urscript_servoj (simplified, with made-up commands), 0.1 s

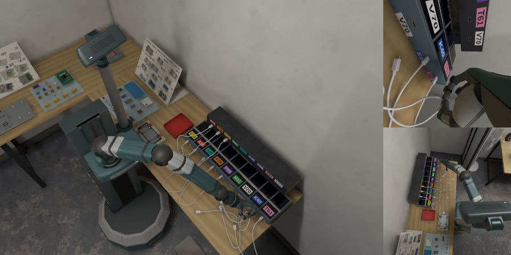R joints -31 68 65 -8 -58, 744 390 94, 67 -19 -72, 28 96 0, 0, tips 19 38 107, 22 50 108, 6 45 62. Torso joints 711. Base. Camera 997 -148 1703, -46 34 -82, 63 77 -3
servoj([-0.5440, 1.1811, 1.1357, -0.1344, -1.0100])
rq_move(255)
set_thumb([0.019, 0.038, 0.107])
set_index([0.022, 0.050, 0.108])
set_middle([0.006, 0.045, 0.062])
set_torso([0.711])
set_base([0.000, 0.000, 0.0000])

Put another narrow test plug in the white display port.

servoj([-0.5393, 1.1773, 1.1479, -0.1427, -1.0126])
set_thumb([0.019, 0.046, 0.102])
set_index([0.021, 0.043, 0.103])
set_middle([0.006, 0.044, 0.063])
